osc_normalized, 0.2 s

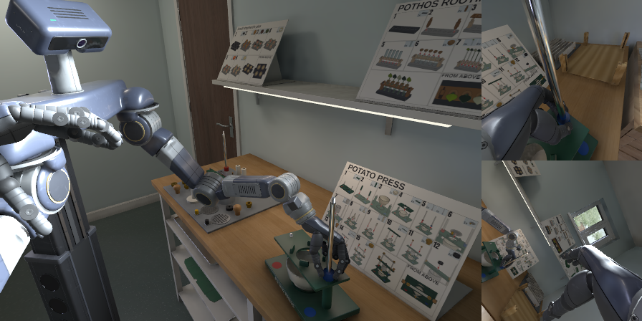R 321 -360 539, 67 23 -71, 36 73 58, 96, tips 15 -12 123, 21 106 124, 4 106 125, -13 107 122, -28 104 102. L 644 -10 131, 0 -46 -89, -100 0 1, 18, tips 19 -31 124, 24 -64 126, 5 -64 124, -10 -40 61, -21 -39 55. Base. Camera 568 -629 675, -19 91 -37, 98 18 -6

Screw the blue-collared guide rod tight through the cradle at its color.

[0.003, 0.000, -0.001, 0.000, 0.000, 0.000, -1.00, 0.000, 0.000, 0.000, 0.000, 0.000, 0.000, 0.000, 0.000, 0.000, 0.000, 0.000, 0.000, 0.000, 0.000, 0.000, 0.009, 0.004, 0.000, 0.011, 0.002, -0.400, 0.96, 0.005, -0.044, -0.031, -0.003, 0.027, -0.007, -0.006, 0.021, -0.005, 0.001, 0.001, -0.010, -0.003, 0.000, -0.010, 0.000, 0.000, 0.000]
